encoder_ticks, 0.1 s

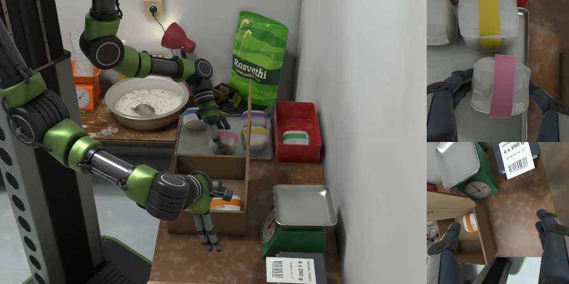R joints -6 19 66 63 -89 63, 582 -7 187, 17 44 -88, 40 -85 -35, 126, tips 0 -75 146, 12 74 147, -12 74 147. L joints 68 -18 85 48 -83 32, 286 407 37, 38 18 -91, 53 -85 5, 80, tips 0 52 146, 12 -45 147, -12 -45 147. Torso joints 829. Base. Camera 1142 -751 1098, -49 63 -60, 79 61 0
1975,2260,2801,2768,1033,2768,126,0,-75,146,12,74,147,-12,74,147,2825,1843,3019,2596,1105,2413,80,0,52,146,12,-45,147,-12,-45,147,829,0,0,2048

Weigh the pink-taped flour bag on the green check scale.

1976,2260,2801,2768,1033,2768,126,0,-75,146,12,74,147,-12,74,147,2827,1833,3054,2593,1088,2429,63,0,43,146,12,-37,147,-12,-38,147,829,0,0,2048
